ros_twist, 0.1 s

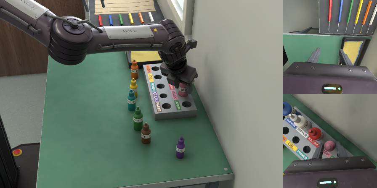R 650 -168 863, 30 30 -91, 71 -71 0, 40. L 373 332 950, 21 -1 -98, 98 0 21, 60. Base. Camera 383 -1126 1610, 10 78 -62, 99 -13 -1

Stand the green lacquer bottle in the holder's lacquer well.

right_twist: {linear: {x: -0.013, y: -0.010, z: 0.061}, angular: {x: 0.00, y: 0.00, z: 0.00}}
right_gripper: {position: 0.040}
left_twist: {linear: {x: 0.000, y: 0.000, z: 0.000}, angular: {x: 0.00, y: 0.00, z: 0.00}}
left_gripper: {position: 0.060}
cmd_vel: {linear: {x: 0.000, y: 0.000}, angular: {z: 0.00}}
